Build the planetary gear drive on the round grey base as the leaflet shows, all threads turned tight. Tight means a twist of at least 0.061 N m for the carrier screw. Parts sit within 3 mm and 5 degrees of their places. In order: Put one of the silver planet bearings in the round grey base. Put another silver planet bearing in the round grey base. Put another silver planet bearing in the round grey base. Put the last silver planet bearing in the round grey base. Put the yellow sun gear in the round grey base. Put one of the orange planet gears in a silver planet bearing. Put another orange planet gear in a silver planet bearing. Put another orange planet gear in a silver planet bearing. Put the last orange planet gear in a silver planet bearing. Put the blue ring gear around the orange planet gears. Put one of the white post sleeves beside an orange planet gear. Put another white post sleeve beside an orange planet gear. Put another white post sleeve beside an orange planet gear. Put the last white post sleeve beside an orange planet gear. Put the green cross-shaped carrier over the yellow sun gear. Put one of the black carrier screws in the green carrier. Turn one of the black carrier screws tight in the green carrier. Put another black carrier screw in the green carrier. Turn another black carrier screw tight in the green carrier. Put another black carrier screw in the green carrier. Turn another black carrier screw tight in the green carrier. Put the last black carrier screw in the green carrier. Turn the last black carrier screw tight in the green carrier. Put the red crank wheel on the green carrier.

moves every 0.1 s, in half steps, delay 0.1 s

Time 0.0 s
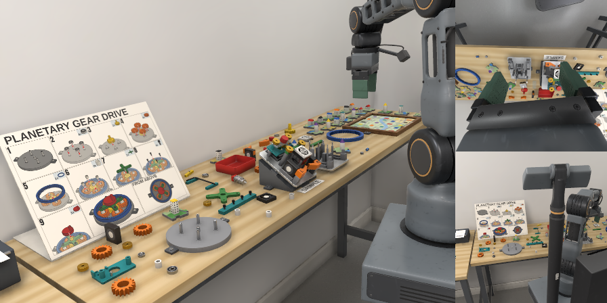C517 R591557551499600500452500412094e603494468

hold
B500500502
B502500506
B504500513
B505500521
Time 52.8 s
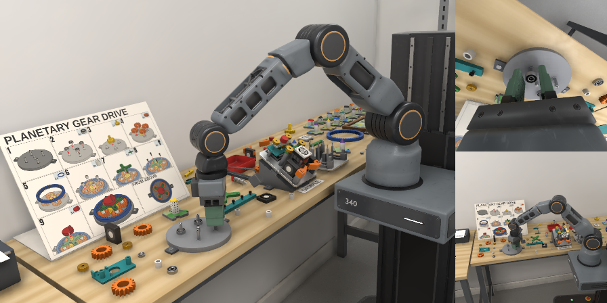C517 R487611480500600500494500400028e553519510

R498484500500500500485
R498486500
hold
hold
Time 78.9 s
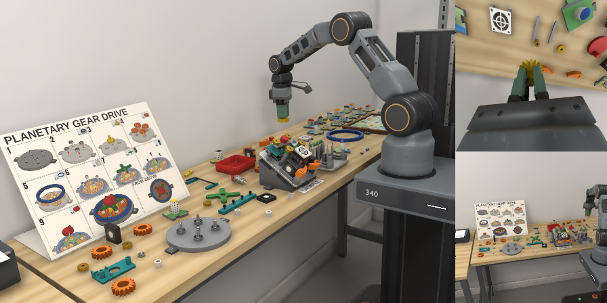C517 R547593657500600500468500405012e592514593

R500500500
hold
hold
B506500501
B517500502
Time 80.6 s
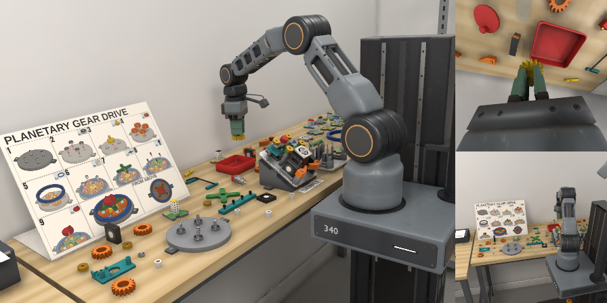C517 R501593603500600500471500404012e551514543

B520500502
hold
hold
hold
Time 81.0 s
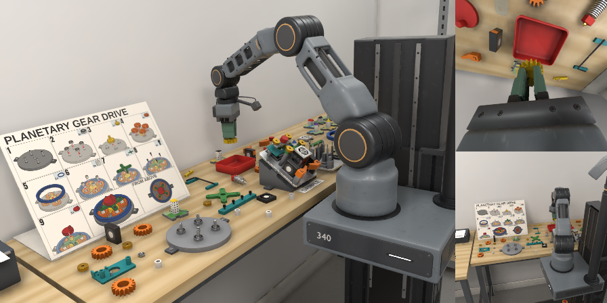C517 R496593597500600500472500404012e544514535

hold
hold
R497500485 B500500500
R495500464
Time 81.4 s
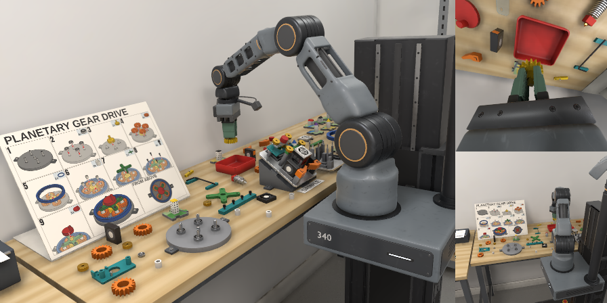C517 R496593597500600500472500404012e545514536

R489498434500498500500
R485498413500496500500
R481498400500496500500
R482498394500496500500
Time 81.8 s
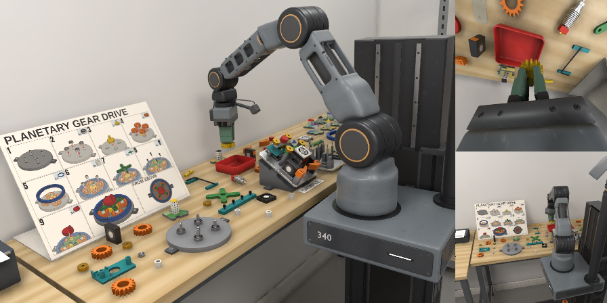C517 R494593582500600500474500404012e546508528

R482500394
R482500394498496500500
R480500394498496500500
R480498394500496500500
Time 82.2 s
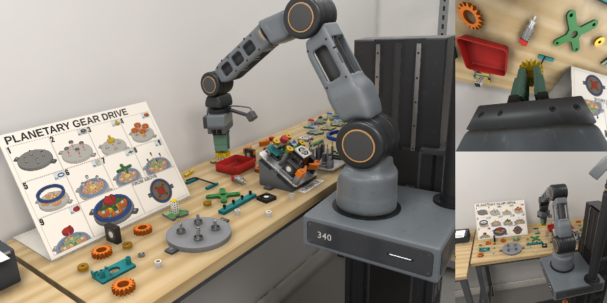C517 R490593559500600500476500403012e548502516

R480498394
R480500394498496500500
R480500394
R482500394500496500500
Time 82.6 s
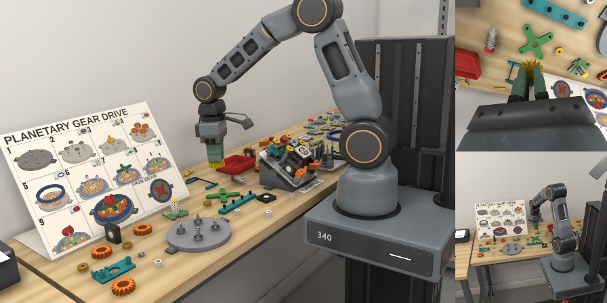C517 R486593536500600500479500402012e550499507

R482498394500496502500
R480500394498496502500
R480500394498496500500
R479500394
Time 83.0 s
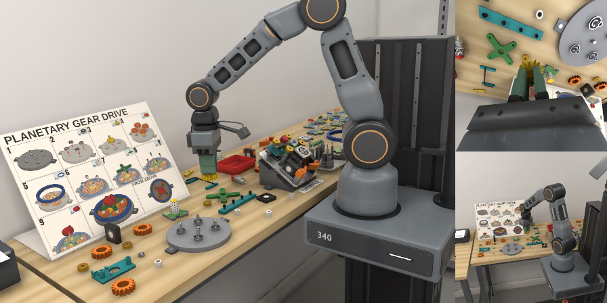C517 R482593513500600500482500402012e552498500

R479500394500496500500
R480500396
R482504398498496500500
R484510407
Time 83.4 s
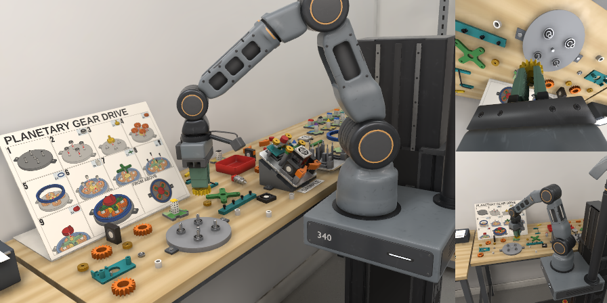C517 R478593490500600501484501401012e550498494

R487522442
R494528478500498502500
R497520495
hold
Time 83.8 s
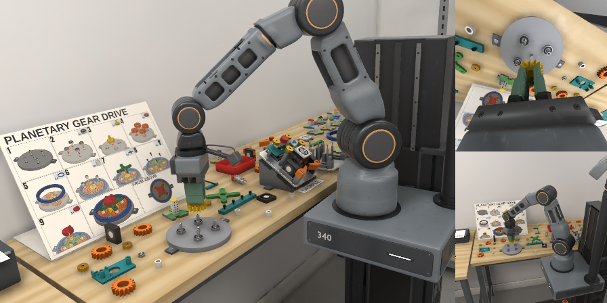C517 R477598480500600500486500401012e545500490

hold
R500500502
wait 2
R500510500
R500520500
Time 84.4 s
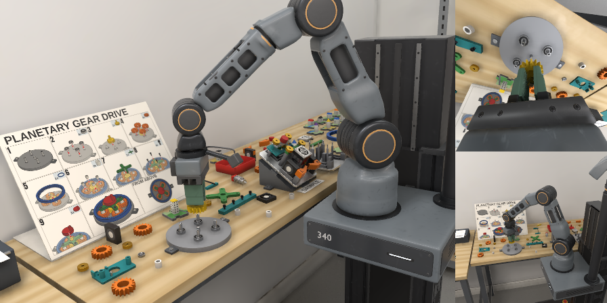C517 R476598479500600500486500401012e545500489

R498528500500498498500
R498530500
R498528500500498500500
R500522500
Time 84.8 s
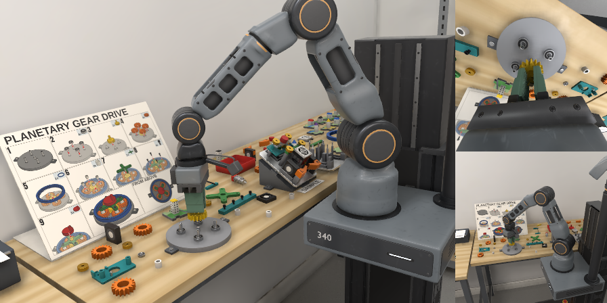C517 R476604479500600500486500401012e541502489

R500512500
hold
hold
R500500500
R498504500
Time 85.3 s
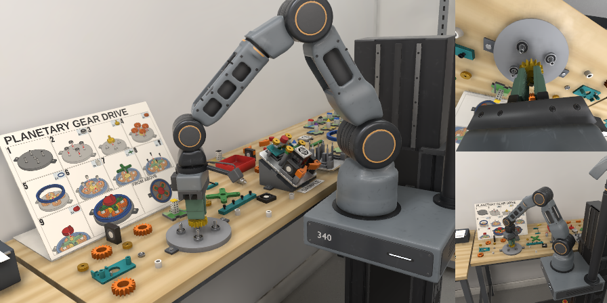C517 R476607479500600500487500401012e540503489

R498508500
R498510500
R500510500
R500510500
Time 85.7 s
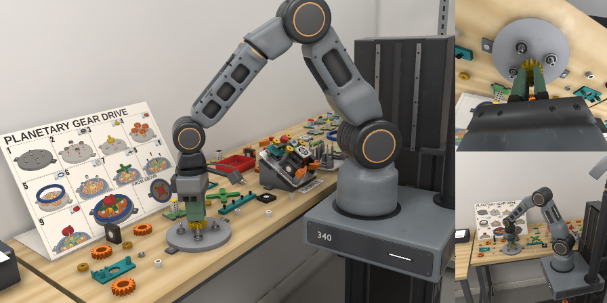C517 R476608479500600500487500401012e539503489

R500508500
R500510500
R500510500
R500508500
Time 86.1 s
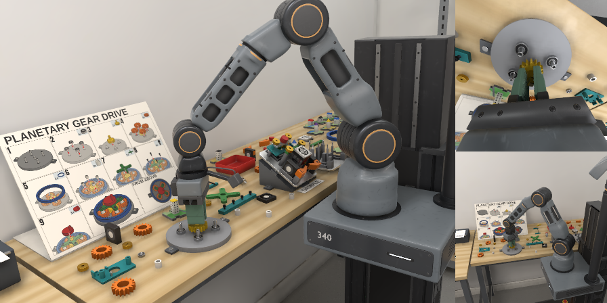C517 R476610479500600501487501401012e537504488

R500508500
hold
hold
R500502500500498500510
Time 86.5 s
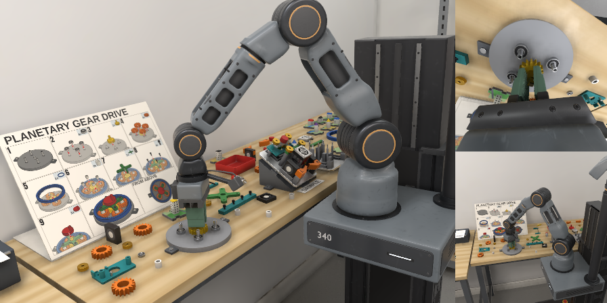C517 R476612480500600500487500401012e537504488

R500502500500498500508
hold
hold
hold
